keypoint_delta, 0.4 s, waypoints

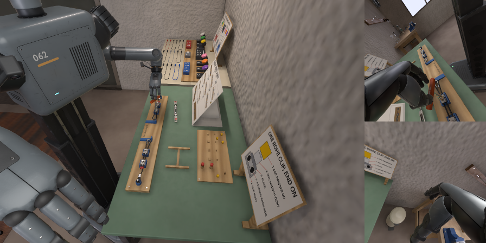R -164 262 107, 0 100 0, 88 0 -47, 96, tips 17 -13 122, 29 106 123, 6 107 125, -18 107 121. L -159 635 916, 0 100 0, -1 0 100, 30, tips 17 -24 124, 26 -70 125, 6 -69 125, -13 -40 66. Base. Camera 794, 1 68 73, 100 -2 0

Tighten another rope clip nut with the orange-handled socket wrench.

R500500499 L500508500460500487537500512t500500500i500499500m500500500r500500500 B500500500
